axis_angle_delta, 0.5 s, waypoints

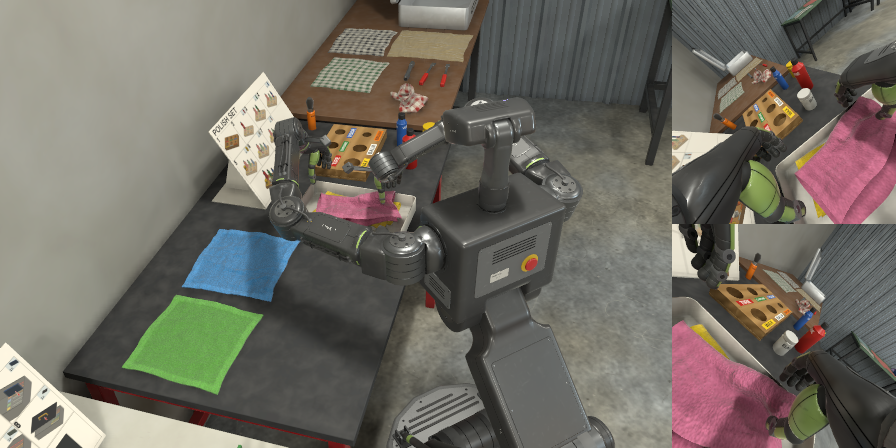R 513 3 74, 11 -8 -99, 81 -57 14, 52, tips 15 14 124, 21 80 126, 4 80 126, -13 80 122, -28 82 109. L 622 160 139, -4 -3 -100, -60 80 0, 72, tips 15 -3 125, 21 -90 125, 4 -90 126, -13 -91 122, -27 -91 109. Base. Camera -884 785 1206, 72 -32 -61, -45 -89 -6

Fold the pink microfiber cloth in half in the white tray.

right position: -1.9 1.5 0.2; rotation: 0.59 0.80 0.14 4.5; gripper: 2.1; thumb: 0.0 1.5 0.0; index: 0.0 -1.6 0.0; middle: 0.0 -1.7 0.0; ring: 0.0 -1.6 0.0; little: 0.0 -1.6 0.0
left position: 0.0 0.0 0.0; gripper: 7.2; thumb: 0.0 0.0 0.0; index: 0.0 0.0 0.0; middle: 0.0 0.0 0.0; ring: 0.0 0.0 0.0; little: 0.0 0.0 0.0
base: 0.0 0.1 0.0
